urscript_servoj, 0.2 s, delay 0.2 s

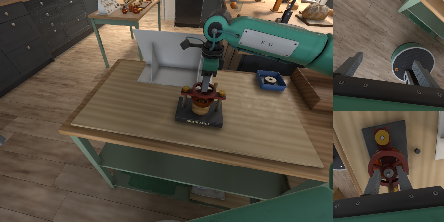R joints 100 51 -89 105 -82 96 -12, 569 -260 172, 0 0 -100, 92 -39 0, 36. L joints 98 81 -81 121 100 -104 42, 436 419 191, 0 0 -100, 0 -100 0, 110. Torso joints 533. Base. Camera 133 -16 525, 68 -15 -72, -21 -98 0
servoj([1.7377, 0.8849, -1.5569, 1.8276, -1.4384, 1.6815, -0.2159]) # right
rq_move(172) # right
servoj([1.7144, 1.4122, -1.4125, 2.1145, 1.7477, -1.8137, 0.7262]) # left
rq_move(0) # left
set_torso([0.533])
set_base([0.000, 0.000, 0.0000])

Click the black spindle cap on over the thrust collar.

servoj([1.7759, 0.8565, -1.5229, 1.7179, -1.4117, 1.7502, -0.4060]) # right
set_base([0.000, 0.000, 0.0004])
